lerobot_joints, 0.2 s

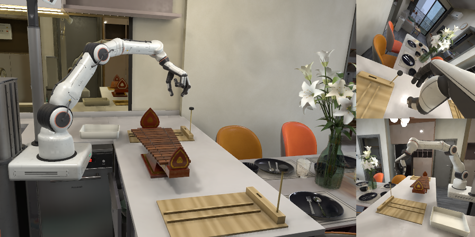R joints -45 33 58 -56 81 35, 649 444 309, 1 -5 -100, 99 -12 2, 43, tips 21 34 176, 34 98 178, 9 99 178, -14 57 94, -30 55 84. Torso joints 585. Base. Camera 444 -1320 589, 12 96 -24, 99 -11 5
{"j1.pos": -45.0, "j2.pos": 32.8, "j3.pos": 58.1, "j4.pos": -56.4, "j5.pos": 81.3, "j6.pos": 34.6, "grip.pos": 32, "thumb_x.pos": 21.5, "thumb_y.pos": 34.2, "thumb_z.pos": 176.4, "index_x.pos": 33.7, "index_y.pos": 98.4, "index_z.pos": 177.9, "middle_x.pos": 8.7, "middle_y.pos": 98.6, "middle_z.pos": 177.7, "ring_x.pos": -13.9, "ring_y.pos": 56.6, "ring_z.pos": 93.9, "little_x.pos": -30.3, "little_y.pos": 55.4, "little_z.pos": 84.1, "t1.pos": 585.4, "forward.pos": 0.0, "left.pos": 0.0, "turn_left.pos": 0.0}

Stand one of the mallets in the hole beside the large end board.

{"j1.pos": -42.2, "j2.pos": 37.0, "j3.pos": 53.6, "j4.pos": -48.1, "j5.pos": 73.1, "j6.pos": 26.6, "grip.pos": 31, "thumb_x.pos": 21.6, "thumb_y.pos": 34.3, "thumb_z.pos": 176.5, "index_x.pos": 33.8, "index_y.pos": 98.3, "index_z.pos": 177.7, "middle_x.pos": 8.7, "middle_y.pos": 98.7, "middle_z.pos": 177.6, "ring_x.pos": -13.9, "ring_y.pos": 56.7, "ring_z.pos": 94.1, "little_x.pos": -30.0, "little_y.pos": 55.4, "little_z.pos": 84.1, "t1.pos": 585.4, "forward.pos": 0.0, "left.pos": -0.1, "turn_left.pos": 0.0}
